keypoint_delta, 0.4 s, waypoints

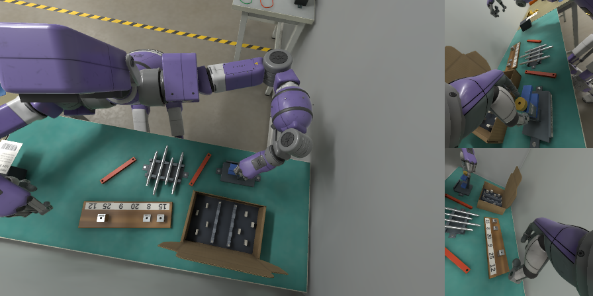R -428 560 46, 0 100 0, 77 0 -64, 27, tips 17 18 107, 16 76 108, 6 44 74, -10 40 66. L 131 690 157, 0 100 0, 91 0 41, 29, tips 16 -17 124, 15 -77 125, 7 -44 68, -10 -40 61. Base. Camera 801, 6 94 32, 100 -7 0

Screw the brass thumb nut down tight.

Rt499500501i500500500m500500500r500500500 L500472501505499502496499498t500501500i501500500m500500506r500500504 B500500500
